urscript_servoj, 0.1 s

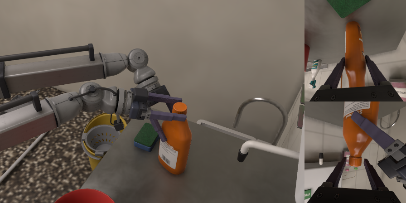R joints -16 130 162 -68 -33 71, 940 -32 242, 95 -24 -21, 25 97 0, 56. L joints -1 191 235 47 -74 -76, 937 -17 136, 25 -71 -65, 94 34 0, 60. Torso joints 703. Camera 637 -559 793, 29 69 -66, 94 -35 5
servoj([-0.2876, 0.130, 0.162, -1.1808, -0.5753, 1.2404]) # right
rq_move(78) # right
servoj([-0.0212, 0.191, 0.235, 0.8242, -1.2996, -1.3259]) # left
rq_move(62) # left
set_torso([0.703])

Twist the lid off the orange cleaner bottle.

servoj([-0.2864, 0.129, 0.162, -1.1804, -0.5736, 1.2398]) # right
servoj([-0.0231, 0.190, 0.234, 0.8240, -1.2990, -1.3244]) # left
rq_move(93) # left
